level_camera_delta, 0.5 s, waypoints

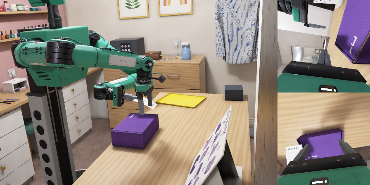R 1 422 1178, -1 100 0, -36 0 -93, 105. L -52 425 1342, 93 14 -35, -13 99 5, 0. Base. Camera 586, -2 28 96, 100 8 0

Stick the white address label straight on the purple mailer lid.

R500500499 L445519373499501499500 B500500500
